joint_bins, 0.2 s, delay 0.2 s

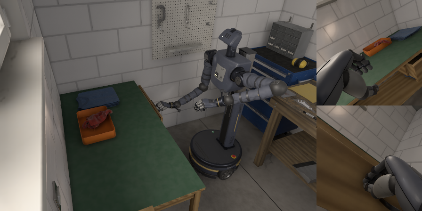R joints -1 6 -6 70 8 31 -2, 585 -209 85, 89 5 -46, 45 2 89, 0, tips 14 39 123, 21 48 125, 4 49 124, -12 51 122, -27 53 109. L joints -2 110 -25 144 -30 -24 135, 425 234 369, 40 -37 -84, -84 22 -50, 39, tips 15 -20 124, 21 -73 125, 4 -74 125, -12 -74 122, -27 -76 109. Torso joints 674. Base. Camera 1175 1375 1333, -29 -76 -58, -94 35 1

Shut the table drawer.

128 128 128 128 128 128 128 0 128 128 128 128 128 128 128 128 128 128 128 128 128 128 128 127 128 129 128 129 128 128 103 128 128 128 128 128 128 128 128 128 128 128 128 128 128 128 128 128 128 128
